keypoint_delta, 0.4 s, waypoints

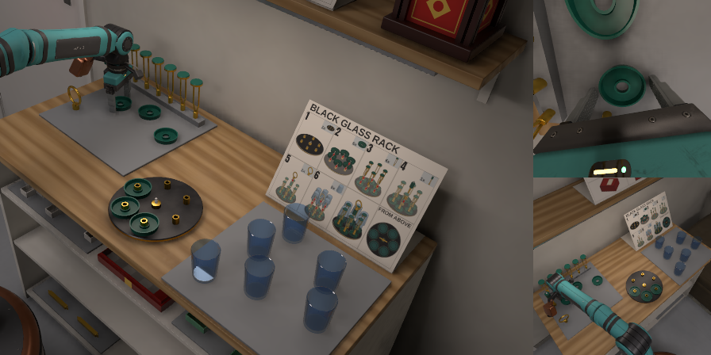R -379 1041 1610, 0 100 0, -29 0 -96, 90. Base. Camera 1064, 7 63 77, 99 -11 0

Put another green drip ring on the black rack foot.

R499499499498500489506502514 B500500500
